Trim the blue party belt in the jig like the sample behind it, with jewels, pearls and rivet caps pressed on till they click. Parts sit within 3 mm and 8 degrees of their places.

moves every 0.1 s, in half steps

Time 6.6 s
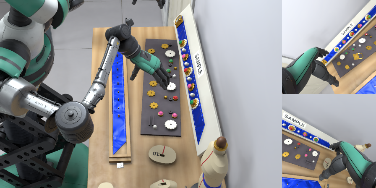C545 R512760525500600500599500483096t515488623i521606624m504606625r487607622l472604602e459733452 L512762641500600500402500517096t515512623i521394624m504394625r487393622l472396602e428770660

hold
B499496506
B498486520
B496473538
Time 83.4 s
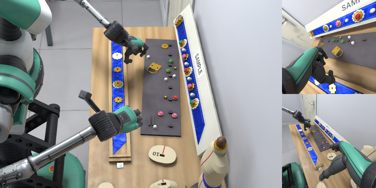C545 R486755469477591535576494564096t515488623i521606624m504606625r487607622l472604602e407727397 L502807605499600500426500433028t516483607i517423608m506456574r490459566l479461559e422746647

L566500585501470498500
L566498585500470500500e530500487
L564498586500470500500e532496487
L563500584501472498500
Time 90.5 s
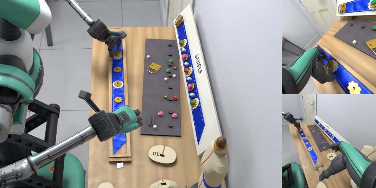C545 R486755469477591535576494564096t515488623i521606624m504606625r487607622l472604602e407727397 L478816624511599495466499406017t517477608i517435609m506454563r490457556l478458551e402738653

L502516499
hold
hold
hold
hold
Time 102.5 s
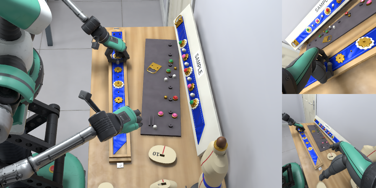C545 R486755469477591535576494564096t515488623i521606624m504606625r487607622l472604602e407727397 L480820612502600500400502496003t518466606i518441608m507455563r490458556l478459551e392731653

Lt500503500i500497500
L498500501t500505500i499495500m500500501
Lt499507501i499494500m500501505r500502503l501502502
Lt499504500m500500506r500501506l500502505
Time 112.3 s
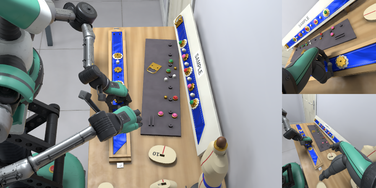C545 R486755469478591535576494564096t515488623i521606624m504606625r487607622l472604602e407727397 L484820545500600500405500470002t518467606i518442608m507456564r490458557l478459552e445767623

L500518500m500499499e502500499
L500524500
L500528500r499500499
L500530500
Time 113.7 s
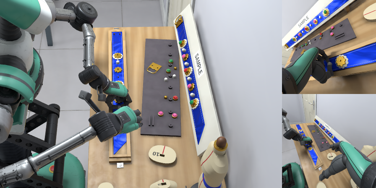C545 R486755469478591535576494564096t515488623i521606624m504606625r487607622l472604602e407727397 L484820545500600500405500470002t518466607i519442609m507455563r489457556l478459551e445766623

Lt500492496i501508496
R500500500 L500502500t500501500i500499500
Li500498500
Lt500502500i500497500
Lt500503500i500497500
Lt500506501i499494499m500501502r500501501l500501501
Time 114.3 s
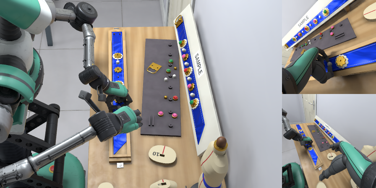C545 R486755469477591535576494564096t515488623i521606624m504606625r487607622l472604602e407727397 L484820545500600500405500470007t518469607i518438608m507455563r489457556l478459551e445766623

Lt500507501i499494500m500501505r500501502
Lt499504500i499495500m500500506r500502506l500501504
Li500498500m500500506r500501504l501501504
Lt500499499m500500506l501501506
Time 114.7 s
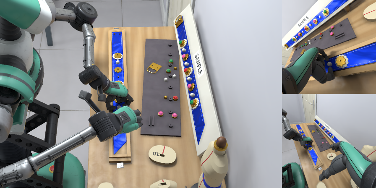C545 R486755469477591535576494564096t515488623i521606624m504606625r487607622l472604602e407727397 L484820545500600500405500470015t517474607i518433608m507456570r490459561l478460555e445766623

Lm500501505r501502503
Lr501502503l501500504
Lr500501503
L500496500
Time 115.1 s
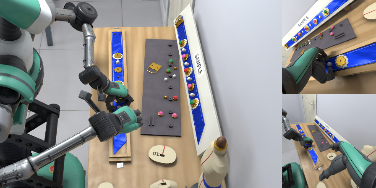C545 R486755469477591535576494564096t515488623i521606624m504606625r487607622l472604602e407727397 L484820545500600500405500470013t517473606i518433608m507456574r490461564l479461559e445766623

L500484500r500499501
L502470501r500499501
L511452511500504500500r500499501
L525442524500508500500e499460527
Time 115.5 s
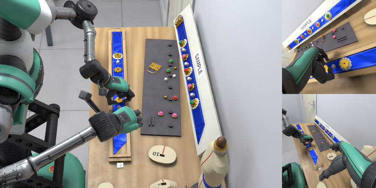C545 R486755469477591535576494564096t515488623i521606624m504606625r487607622l472604602e407727397 L486812547500600500404500472013t518473606i518433608m507456574r490460565l479461560e446764624

L550452546500514500500r500500501
L570470565500516500500
L580486577500518500500
L584494578500520500500
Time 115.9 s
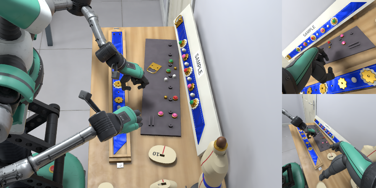C545 R486755469477591535576494564096t515488623i521606624m504606625r487607622l472604602e407726397 L501807560499600500401499484013t518473606i518433608m507456574r490460566l479461560e441755634

L584498578500520500500
L584500576499520498500e480472524
L584500576499520498500
L582500577499520498500
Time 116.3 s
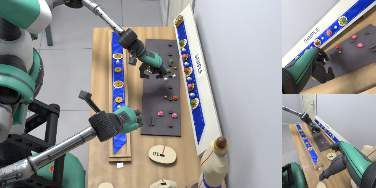C545 R486755469477591535576494564096t515488623i521606624m504606625r487607622l472604602e407726397 L519807576499600501400499499013t518473606i518433608m507456574r490460566l479461560e437750639

L576508572499516498500
L567516562499514498500
L545528543500510500500
L525534524500506500500
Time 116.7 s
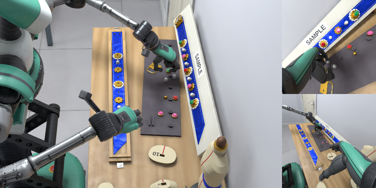C545 R486755469477591535576494564096t515488623i521606624m504606625r487607622l472604602e407726397 L532811588499600500400499508013t518473606i518433608m507456574r490460566l479461560e438749638

L508526508
hold
hold
hold
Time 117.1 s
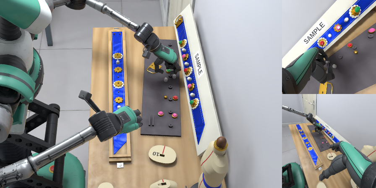C545 R486755469477591535576494564096t515488623i521606624m504606625r487607622l472604602e407726397 L533813588500600500400500509013t518473606i518433608m507456574r490460566l479461560e438751638

hold
hold
L500520500
L500538500
L499540498
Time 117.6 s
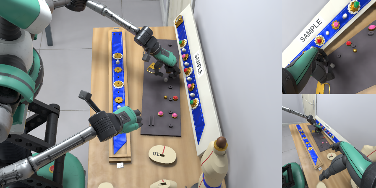C545 R486755469477591535576494564096t515488623i521606624m504606625r487607622l472604602e407726397 L533819588499600500400499509013t518473606i518433608m507456574r490460566l479461560e438752637

L500530500
L500520500
L500516500
L500508500
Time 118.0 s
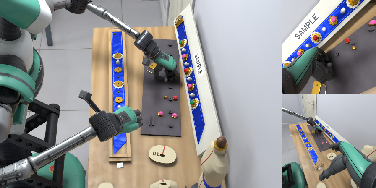C545 R486755469477591535576494564096t515488623i521606624m504606625r487607622l472604602e407726397 L533823588499600500400499509013t518473606i518433608m507456574r490460566l479461560e438754636

hold
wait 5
L499498502
Le501492504
L500498500
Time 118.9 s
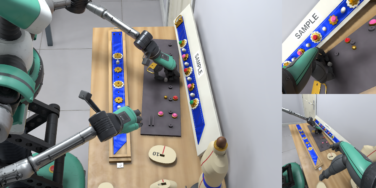C545 R486755469477591535576494564096t515488623i521606624m504606625r487607622l472604602e407727397 L533823589500600500400500509013t518473606i518433608m507456574r490460566l479461560e438754636

hold
Lt500495500i500505500
hold
Li500505500
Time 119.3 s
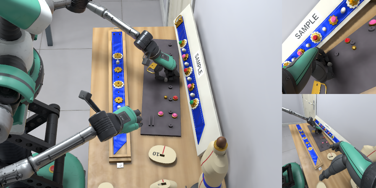C545 R486755469477591535576494564096t515488623i521606624m504606625r487607622l472604602e407727397 L533823588500600500400500509008t518470606i518436608m507456574r490460566l479461560e439753636

Li501505500
Lt500499500i501505500
Lt500498500i501505500
Lt500497500i500505500
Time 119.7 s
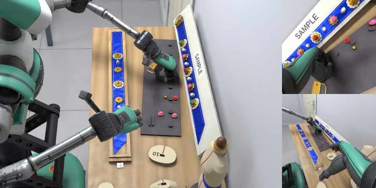C545 R486755469477591535576494564096t515488623i521606624m504606625r487607622l472604602e407727397 L533823588500600500400500509003t517468606i519442608m507456574r490460566l479461560e439753636

Lt500499499i500502498
Lt501497498i501504497m500500498r500499498l500500498
Lt501494496i501506495m500500497r500500497
L500496500m500500497r500500497l501500497
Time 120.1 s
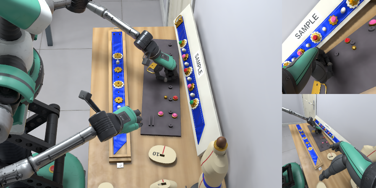C545 R486755469477591535576494564096t515488623i521606624m504606625r487607622l472604602e407727397 L533823588500600500400500509002t518467606i518442608m507456572r490459564l479461558e439753636

L500488500t500493497i501509496m500500497r500500497
L498474501i502509496m500500497r500500497l501499498
L496462499500502500500m500500497r500500497l500500498
L483450492500506500500
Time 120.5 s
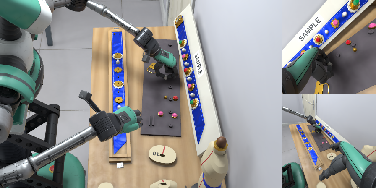C545 R486755469477591535576494564096t515488623i521606624m504606625r487607622l472604602e407727397 L532818588500600500400500509002t518467606i519442608m507456568r490460561l479460555e438752637

L464440483500510500500m500500497r500500497l500500498
L440444473500516500500
L419466465500520500500m500500497r500499497l500499498
L407488458500522500500
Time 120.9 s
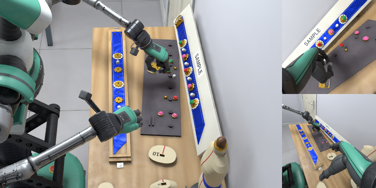C545 R486755469477591535576494564096t515488623i521606624m504606625r487607622l472604602e407727397 L520807583501600501402500520002t518467607i519442608m507456565r490460558l479460553e431747643

L403498457499522502500t501493496m500499498l500499498e455484525
L403500457499524502500r499499499e457482523
L403500457501524502500
L407502458501522502500
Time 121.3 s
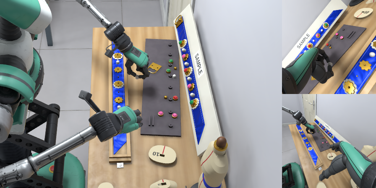C545 R486755469477591535576494564096t515488623i521606624m504606625r487607622l472604602e407727397 L500807574500600500407500536003t518467607i519442608m507455563r490458556l478459551e422745648

L414504462498518501500m500500499r500498499
L431506470498514501500
L450512479501508502500
L471516487501504502500
